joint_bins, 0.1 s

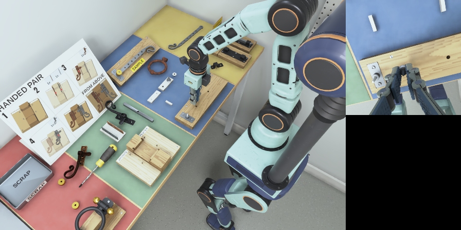R joints -5 8 1 134 0 38 -1, 352 33 72, 0 0 -100, 11 -99 0, 13. Torso joints 363. Base. Camera -68 633 1045, 37 -41 -83, -74 -67 -1

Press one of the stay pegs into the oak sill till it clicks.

128 129 128 130 128 125 127 1 128 128 128 128
